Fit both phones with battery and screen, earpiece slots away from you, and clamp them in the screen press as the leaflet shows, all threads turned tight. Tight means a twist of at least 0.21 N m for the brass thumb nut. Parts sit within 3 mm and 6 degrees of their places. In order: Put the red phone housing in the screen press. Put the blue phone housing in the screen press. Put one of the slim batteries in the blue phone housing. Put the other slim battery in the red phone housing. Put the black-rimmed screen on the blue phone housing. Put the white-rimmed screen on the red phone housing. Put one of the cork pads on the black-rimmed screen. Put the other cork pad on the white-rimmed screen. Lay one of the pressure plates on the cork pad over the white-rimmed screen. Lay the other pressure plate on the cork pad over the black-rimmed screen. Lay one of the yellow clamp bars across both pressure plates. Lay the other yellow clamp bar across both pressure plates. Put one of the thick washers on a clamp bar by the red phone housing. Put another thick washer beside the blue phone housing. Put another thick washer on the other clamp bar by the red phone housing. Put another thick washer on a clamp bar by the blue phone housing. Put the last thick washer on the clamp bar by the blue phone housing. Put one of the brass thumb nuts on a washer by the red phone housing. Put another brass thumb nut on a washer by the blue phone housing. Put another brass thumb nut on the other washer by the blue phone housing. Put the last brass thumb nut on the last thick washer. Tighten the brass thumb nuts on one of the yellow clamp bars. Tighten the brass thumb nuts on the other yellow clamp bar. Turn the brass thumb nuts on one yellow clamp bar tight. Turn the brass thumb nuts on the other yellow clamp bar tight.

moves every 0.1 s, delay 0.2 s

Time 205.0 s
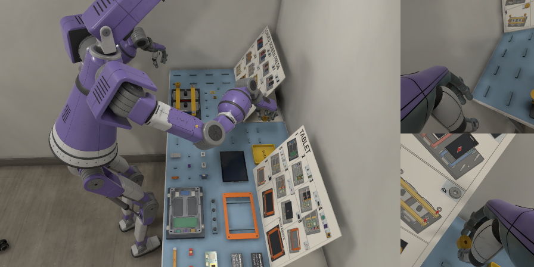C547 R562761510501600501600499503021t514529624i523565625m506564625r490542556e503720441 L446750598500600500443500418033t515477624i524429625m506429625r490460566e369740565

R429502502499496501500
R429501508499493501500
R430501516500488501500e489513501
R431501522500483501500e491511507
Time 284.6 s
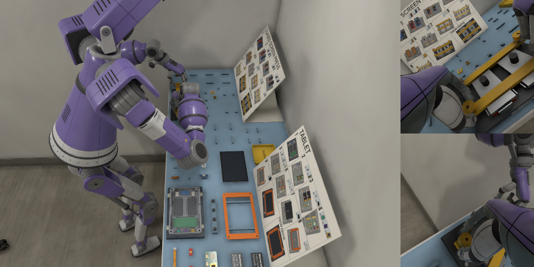C547 R472767528500600501455499589022t515532624i524569626m506569626r490540566e490734435 L468767577500600500400500506019t515468623i524433625m506433625r490460563e371731579

Rt505533484m499478491r500500497
Rr500500497 Lr500499497
R501500498499501500500t505531485 L499499501500501501500r500499497
R501500498499508500500t505529486i497478492m501480491r500500497 L499499501500508501500
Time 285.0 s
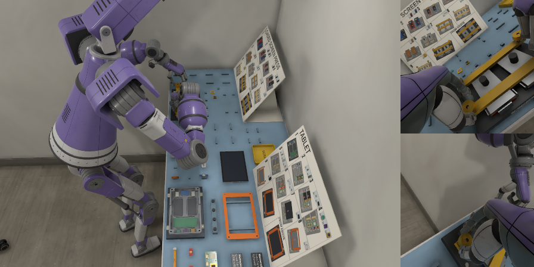C547 R471767528500600501455499589018t514534623i524567626m505566626r490540562e489734435 L468767577500600500400500506018t515467623i524433625m505434625r490460560e371731578

R501500497499516500500t504527488i497479493m501481492r500501497 L499500501501515500500m501517492r500499498
R500500497500520499500t504526489i497480493m500482492 L500500501500519500500
R499501497499521499500t504524490i497481494m498482493r500501498 L500499501500521500500
R499501497499520500500t504523491m498483493r500501498 L500499501500521501500t502469485r500499499
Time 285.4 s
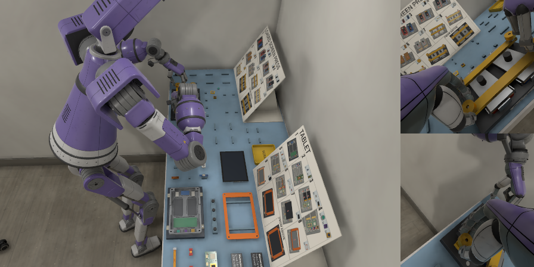C547 R471767528500600501471499596019t514533623i525567626m507567626r490541558e487736433 L468767577500600500403500523018t516467623i524433625m506434625r490458557e372728582

R499500498499521500500t504522491i497482494 L500500501500521500500
R499500498500521500500r500501499 L500500501500521500500
R499500498500521500500t505522492r500501499 L500499502500521500500
R499500498499521500500 L500499502500521500500
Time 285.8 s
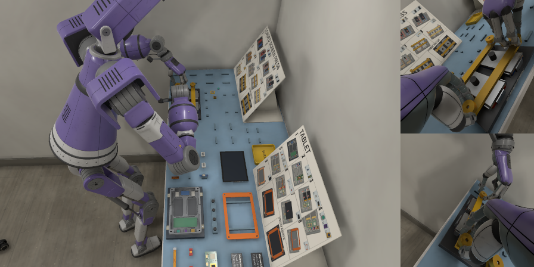C547 R471767528499600501500499600018t514533623i526566626m505566626r490542556e480740433 L469767578500600500413500550019t515467623i524434625m506434625r490457556e376725586

R498500498499521500500t505523491 L501499502500521500500
R498500498499521499500 L501499501500521500500
R498500499499519500500 L501499501501519500500
R498500499500512500500 L501499501501513500500
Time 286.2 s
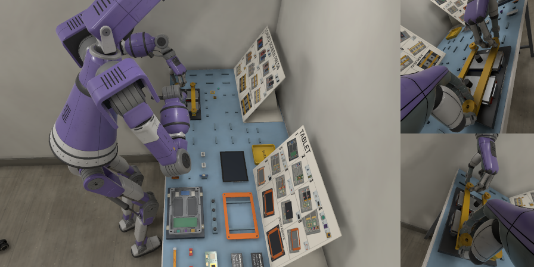C547 R471767528500600500529500596018t515533624i526566626m505566626r490543556e472745434 L469767578500600500431500573019t515467623i524434625m506434625r490457556e383724588

R499500498500505500500
Lt500469486m499516493
R499500498499501500500
Rt507523491i495482494
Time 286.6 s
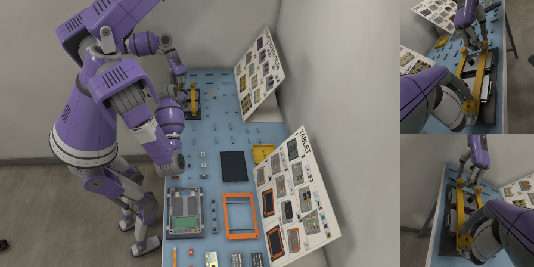C547 R471767528500600501538500592018t513533623i526565626m505566626r490543556e469746435 L469767578500600500440500580019t517467623i524433625m506435625r490457556e385724588

hold
R499500498500501500500 L501499501500501500500
R499500499500507500500 L501499502500508500500
R499500499499515500500t509524491 L501499502500515500500t499469486
R499500499499519500500 L502499502500519500500
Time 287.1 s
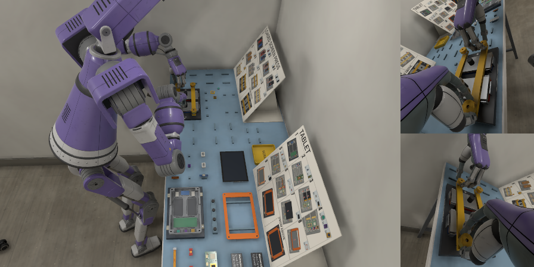C547 R470767528500600501540499592018t513533623i525566626m505566626r490543556e468747436 L469767578500600500441500581018t516467623i524433625m505435625r490457556e386724588

R499500499499520500500 L502499502501520500500
R499500499500520500500 L502499502501521500500
R500500499499519500500t512524490m500481492 L502499502501520500500
R500500499499520500500t513523491i496485495 L502499502500520500500t498469486i497521493
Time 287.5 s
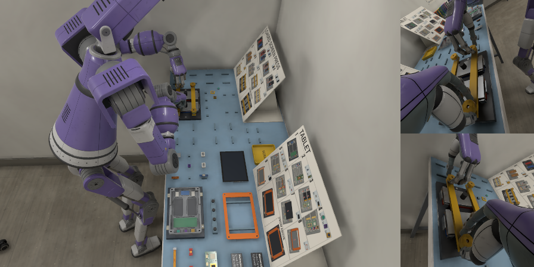C547 R470767528500600500560500580018t511533623i525564626m505568626r490543556e461750440 L469767578500600500463500593018t516467623i524433625m505435625r490457556e394723589

R500500499499520500500 L503499502500520500500
R501500498499521500500 L503499501501520500500
R501500497499521500500t502521492m500479491e486503514 L503499501501520500500
R501500496499521499500t497517494 L502499501501521500500t502472487i497523492m501515494
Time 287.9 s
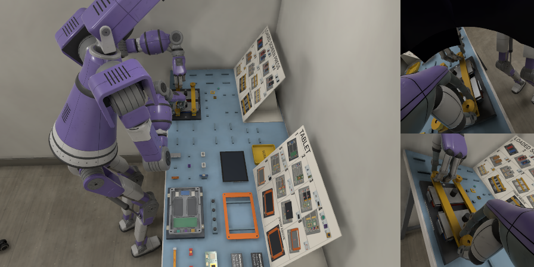C547 R469767529499600501579500562014t521536623i524561625m506568626r490543556e453751446 L470767578500600499490501599018t513466623i524432626m505435625r490457556e402722589

R501500495499519499500t493513495m499481493 L501499501501519500500e517490504
R501500494499513500500t493511495i499491496m498483493 L501499501501513500500
Rt493505497i499493497m498484494
Rt493502499i499495498m499485495 Lt503473488
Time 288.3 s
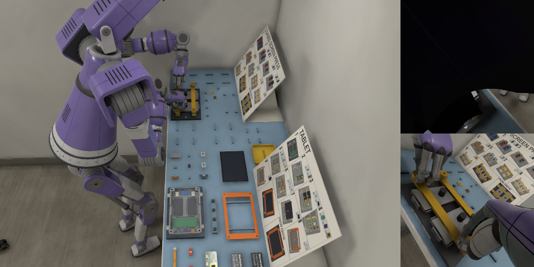C547 R469767530500600501592500540001t524546620i523557624m507568626r490543556e449752452 L470767578499600500516500599017t512465623i524431626m506435625r490457556e408719590

Rt492501499m499486495
R501500493t493500500i498496498m499487495 Lt502479492i498518495m500511496
R504500493t492494502i499501500m499491497r500499502 L499499499t501493498i499506499m500504499
R506500494t491483504i500509501m500500498r500499505 L498499496t500501500i500499500m500499500
R505500494t490476504i501515501m500507499r500497507 L498500496t500501500
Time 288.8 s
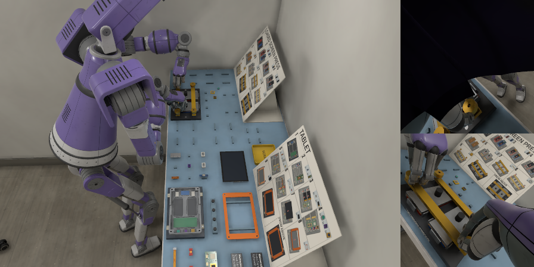C547 R470767530499600501592500538003t525545620i523558624m507567626r490543556e449752452 L470767578499600500518500598018t512466623i525431626m506435625r490457556e408719590

R503501495499498500500t490484505i500505501m500501500r500498508 L498500497500498500500t500498499
R500501495499484500500t488477504i500505500m500503500 L499500498500483500500t500498499i500499500
R499502494499468500500t483474504i500503500m500503500 L499500498500467500500t500501499i500496500m500496500
R499502494499458500500t484470503m500504500 L499500498500457500500t502509500i499494500m500491500r500502504
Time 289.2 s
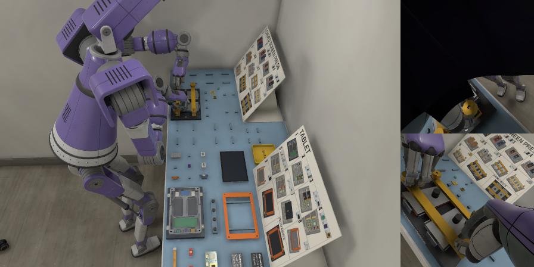C547 R472766530499600501589500545015t528539621i524568625m506569625r490540565e451752451 L470767577499600500509500600023t511470623i524431626m506434625r490457556e405720590

R499503492498455500500t481466503e542489467 L499499498500455499500t504510501i499496500m500493500r500501505
R500503491498455499500t479464502e546485469 L500498498501454499500t504509501i500500499m500497500r500501505
R501499497501456500500t494497500 L501499499501455499500t502503501r500501505
R500500500501456501500t503511500 L501500501500455499500i500501500r500501505
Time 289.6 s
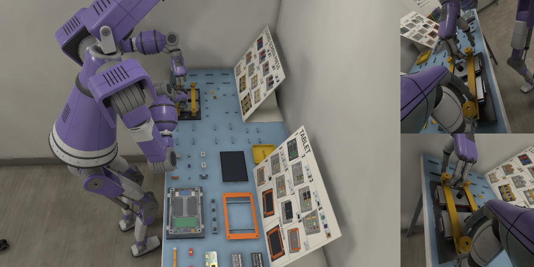C547 R471767528500600499549501587050t511507624i524572625m506573625r490540566e466748439 L470767577499600501450499587038t514479624i524426626m506426625r490458561e389722590

R500500500500459501500t506515501 L500500501499458499500
R501499500500473501500 L500499499499472499500t500499500e480497498
R501499500
Rt501502500
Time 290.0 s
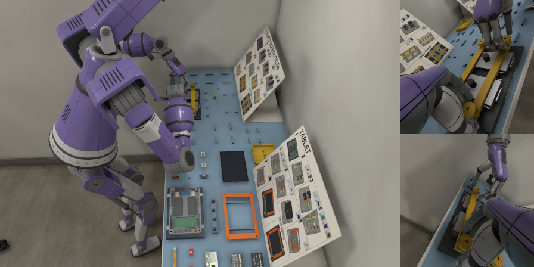C547 R471767529500600500498500600039t514519625i524572625m506573625r490540566e480741434 L470767577499600500412499548038t515480624i524427626m506427625r490460566e377721589

hold
R500500499500499500500t500503500i500497500m500497500 L499500501t500498500i500504500m500503500
R499500497t500508500i500491500m500492500 L497501503t500492500i500509500m500508500
R499500495t500510500i500491500m500491500 L495501505501499500500t500488500i500512500m500512500
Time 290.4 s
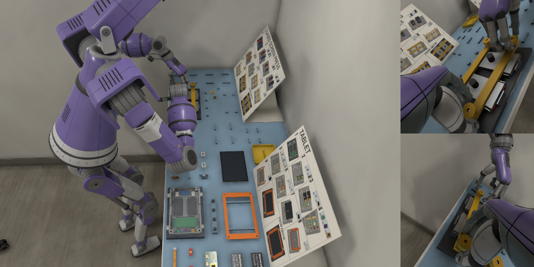C547 R471767529500600500497500600036t515521625i524572625m506572625r490540566e481740434 L470766577500600500412500547037t515479624i524428626m506427625r490459566e377721589

R499500496t501510498i499496499m500496499r500500499 Lt500490500i500506500m500507500
R500500497500500500500t502519493i498490496m499492496r500500497 Lt500496500i500502499m500500499
Rt503529487i497483494m499485493 L498501501t501496499i499509498m500505498
R500500498t503529486i497481493m499483492r500500497 Lt502482493i497516495m499512495r500500498
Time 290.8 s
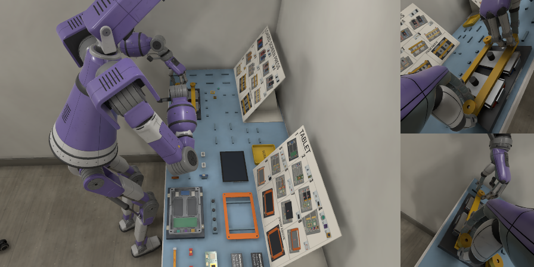C547 R471767528500600500496500600021t515532623i524569626m506568625r490540565e481740433 L469767578500600500411500547022t515470625i525433627m506433626r490459566e375720589

Rt504529487i497479493m500481492r500500497 Lt503471487i496522492m499519492r500500497
Lt504467485i496524491m499520491
Rr500501497 Li496524491r500500497
Rr500501497 Lr500500497
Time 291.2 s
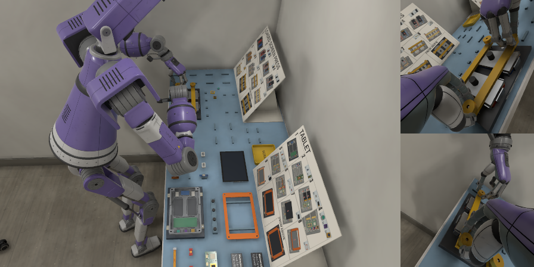C547 R471767528500600501496499600019t514534623i524568625m506568625r490540561e481740432 L469767578500600500411500546018t515468624i525434626m505435625r490459563e375720589

R500500498500502500500 L499500501500502500500t503469486i496523492m500518492
R500500498500508500500r500501498 L499500502500508500500t503470487m500517493r500499497
R499500498500514500500 L499500502500514500500t503472487i497522492m501516493
R499500499499517500500 L499500501501517500500t502473489i496522493r500499497
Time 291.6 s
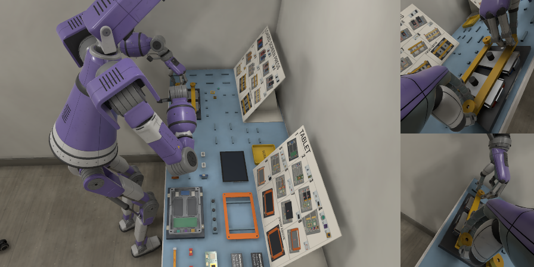C547 R471767528499600501500499600019t514534623i524568625m507568625r490542558e479741432 L469767578500600500414500550018t516468624i525434626m505436625r490459560e376720590

R499499499499518500500t507528487r500501499 L499500501501518501500t500474489i496521493m500514494
R498499499500519500500 L499500500500519501500t500476490r500499498
R498500499500519499500 L499500500500520501500t500477491i497521493m499512495
R498500499499519499500 L499500501500519501500t500478491m501510496r500499499
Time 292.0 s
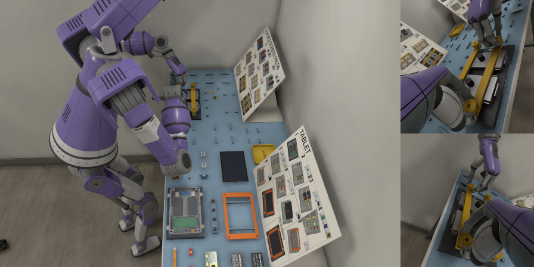C547 R471767528499600501524499597018t511534622i525567625m507567625r490543556e473744434 L469767578500600500428500569018t516468624i524433627m505438625r490458557e381720591

R498499499499519500500t512529487 L498500501500520501500m501509496
R499499499500519500500 L498500501500520500500t499479492i498521493
R499500499500518500500 L498500500501518500500
R499500499499512499500t513529486i496482494m498480491 L498500500501512501500
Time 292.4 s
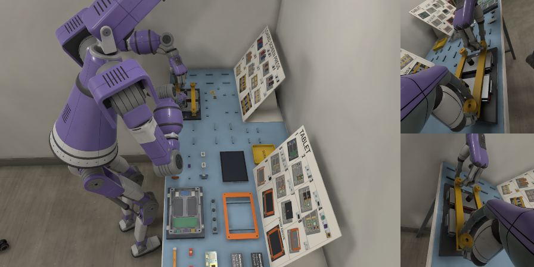C547 R470767528499600501548500588018t510534623i525566625m507568625r490543556e465748437 L470767578501600500448501586018t516468624i524432627m506438625r490457556e388720591

R500500499499506499500
Rt515530486
L497500501
Rt512523491i497487496m499484494 Lt498484494i497515495m500506497
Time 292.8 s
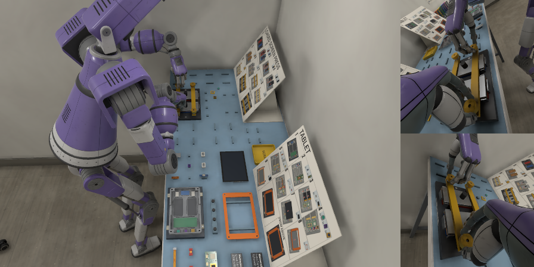C547 R470767528500600501556499583018t510534623i525565625m507568625r490543556e462749439 L470767578500600500457500590018t516468624i525433627m506438625r490457556e391720591

R502500501t504508498i499495499m500494498 L498500498t499495498i499505499m500502499
R504500503t500499500i500501500m500501500 L498500495t500501500i500499500m500499500
Rt500499500i500502500 Lt500501500m500499500
R503500502500501500500t501500499i500503500m500503500 L499500496500498500500
Rt501501499i500503500m500503500 L500501498500483500500t501499500i500498500m500499500
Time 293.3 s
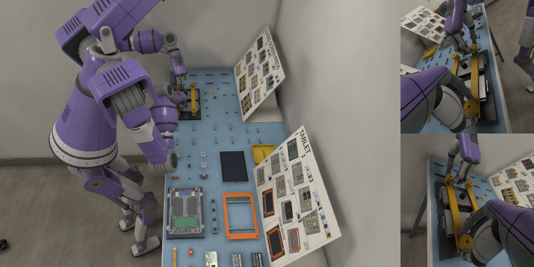C547 R471767528500600500557500582023t509529623i525566625m507568625r490543556e462749440 L470767577500600501457500590023t515472624i525432626m506436625r490457556e390721591

Rt501495500i500506500m500506500r500499501 L500501499500466500500t501502500i500495500m500496500
Rt504491501i499506500m500506500r500499505 L499501499500456500500t501506500i499494499m500492500r500502505
Rt506491501m500503500r500499505 L499499499500458499500t501507500i499496499r500503506
Rt505494501m499500500r500499505 L500499499499472499500t500505500i499499499r500502508
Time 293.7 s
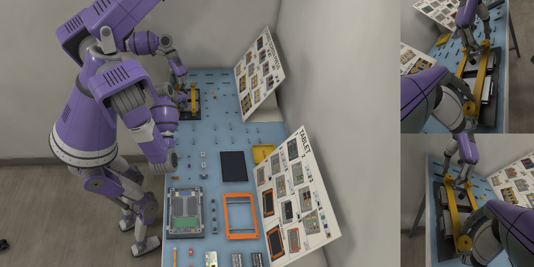C547 R471767529500600500557500582034t510524623i525572625m507574625r490542558e462749440 L469767577499600501426499567031t516475624i525428626m506432625r490458557e381721590

Rt502499500m500499500r500499505 L501499499499488499500t499502500
R500500500t500501500m500499500r500499504 Lt499500500i500501500r500500504
Rr500499503 Lm500499500
Ri499500500 L499500501t500497500i500502500m500503500
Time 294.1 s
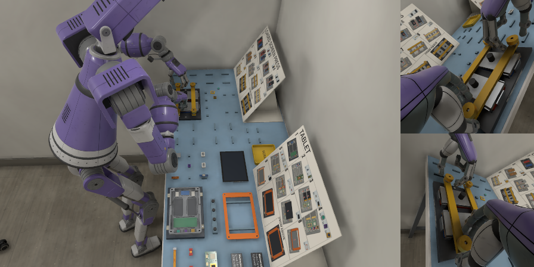C547 R471767529500600500557500582040t515519624i524574625m507574625r490541565e462749440 L470767577500600500411500546038t515480624i524427625m506428625r490460565e376721589

L497500502501501500500t500491500i500508500m500508500
L495500504t500488500i500512500m500512500
Lt500497500i500502500m500502500
Lt501488496i499506498m500506497r500500498
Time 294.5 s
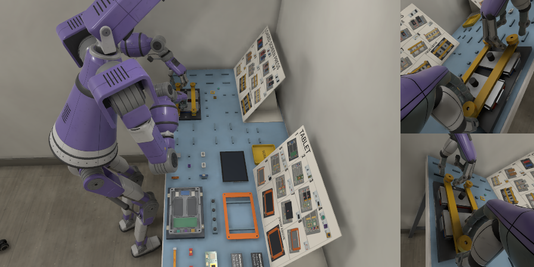C547 R471767529500600500557500582039t515520624i523574625m507574625r490540566e462749440 L469767577500600501412500547024t515472624i524433626m506433626r490460566e375720590

Lt503476490i498513495m500513493r500500497
Lt504468485i497518493m499518491
L499500501t504471487i497518494r500500497
Lt504470487i497520494m500519492r500500497
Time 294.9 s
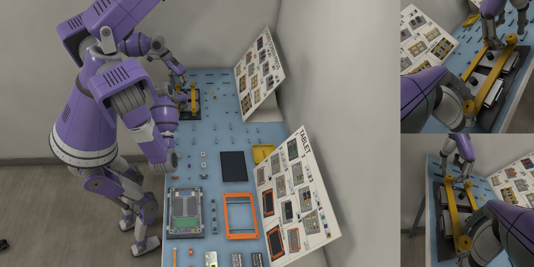C547 R471767529500600500557500582039t515520624i523574625m507574625r490540566e462749440 L469767578500600501412500547019t515467623i524433625m506433625r490460563e375720590

hold
Lr500499497
L499500501500502500500t504470486i496519493m499519492
L499500501500508500500
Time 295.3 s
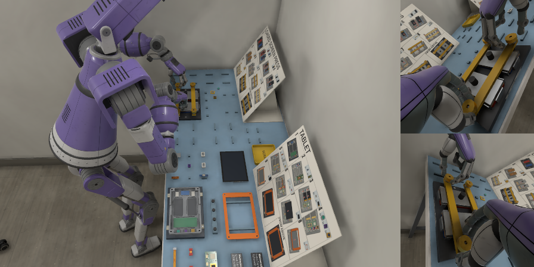C547 R471767529500600500557500582039t515520624i523574625m507574625r490540566e462749440 L469767578500600501412500547019t515467623i525434625m507433625r490460560e375720590

L499500501500514501500r500499498
L500500501500517501500
L500500501500518501500
L499500501500519500500r500499498
